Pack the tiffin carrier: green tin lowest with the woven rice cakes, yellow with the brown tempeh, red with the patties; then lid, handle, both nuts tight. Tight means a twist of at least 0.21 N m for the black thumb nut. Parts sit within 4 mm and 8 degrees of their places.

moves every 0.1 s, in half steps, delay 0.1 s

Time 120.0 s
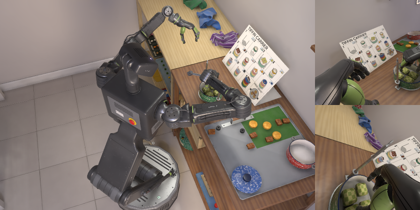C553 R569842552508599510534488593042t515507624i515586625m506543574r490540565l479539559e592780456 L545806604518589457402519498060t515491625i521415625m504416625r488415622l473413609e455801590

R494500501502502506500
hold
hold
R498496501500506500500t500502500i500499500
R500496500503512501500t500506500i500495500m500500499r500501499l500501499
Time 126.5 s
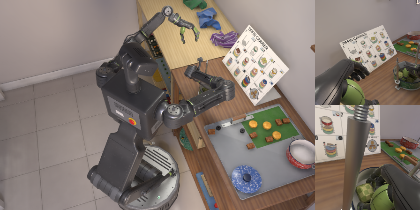C553 R579859558526591533590490457030t515515624i515577625m506544566r490540559l479541553e582794493 L545806604518589457402519498060t515491625i521415625m504416625r488415622l473413609e455801590

R498500496t500499500i500501500m500500502
Rt500496500i500504500
Rm500500501
hold
R499498498i500502500m500500503r500500502l500500501
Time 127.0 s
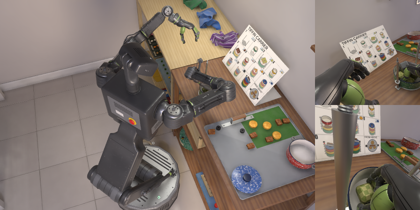C553 R579860557526591533590490458035t515512624i515581625m506544567r490540560l478541554e583794492 L545806604518589457402519498060t515491625i521415625m504416625r488415622l473413609e455801590

Ri500501500m500500505r500501503l501498503
Rm500500505r500500504
Rm500500504r500501503l500499504
Rr500500502l500500502
Rm500500502r500500502
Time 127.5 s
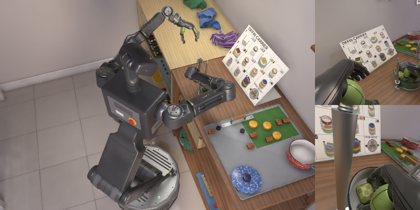C553 R579860557526591533590490458036t515511624i515582625m506543573r491541564l479539558e583794492 L545806604518589457402519498060t515491625i521415625m504416625r488415622l473413609e455801590

Rl500500501
R499496498
R499484498
R497466499
R497448499
R497436497500498500500t500495500i500505500e502464495
R495434493498492501500e505458487
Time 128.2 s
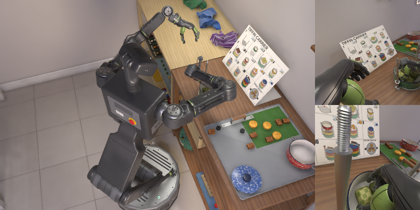C553 R579853557526591533590490458036t515511624i515582625m506543574r491540565l478539559e583792491 L545806604518589457402519498060t515491625i521415625m504416625r488415622l473413609e455801590

R493442494494482502500t500496500
R493464494492472501500
R492482497492466501500
R494492496490466502500
R494492496490466502500
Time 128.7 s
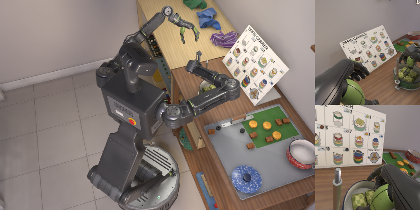C553 R577842556519593533597489477043t515507624i515586625m506543574r491540565l478539559e586783485 L545806604518589457402519498060t515491625i521415625m504416625r488415622l473413609e455801590

R492492497490464502500e512484467
R492492497492464501500e510484467
R492492497493464503500
R492492497491464504500
R493492499490466502500
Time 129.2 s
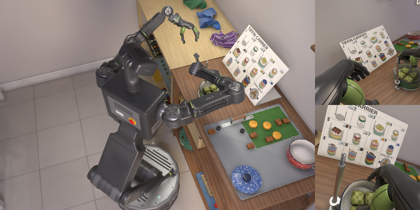C553 R575840555507596529599489511043t515507624i515586625m506543574r491540565l478539559e588780476 L545806604518589457402519498060t515491625i521415625m504416625r488415622l473413609e455801590

R492494497490466502500
R492494497490464502500
R493494499492464501500e505492472
R491496499493464503500
R490498498491464504500
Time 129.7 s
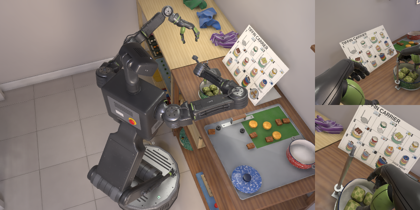C553 R573839555498598520590493543043t515507624i515586625m506543574r491540565l478539559e590778468 L545806604518589457402519498060t515491625i521415625m504416625r488415622l473413609e455801590

R492498497490464502500
R490498498492464501500
R491498499492466501500
R491498499490466502500e500490489
R490498498490464502500
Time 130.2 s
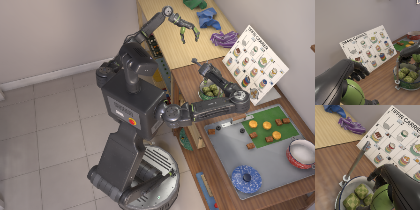C553 R571839554492599510571499571043t515507624i515586625m506543574r491540565l478539559e591778462 L545806604518589457402519498060t515491625i521415625m504416625r488415622l473413609e455801590

R490498498490464502500
R490498498492468501500
R491498499493472503500
R493498499494478502500
R495498498496486502500
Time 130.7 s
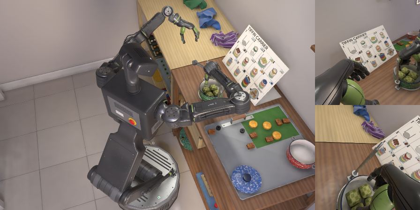C553 R569839553489599498546507589043t515507624i515586625m506543574r491540565l478539559e591777460 L545806604518589457402519498060t515491625i521415625m504416625r488415622l473413609e455801590

hold
R497498499500498500500
hold
hold
R499500498499506498500t500507500i500494500
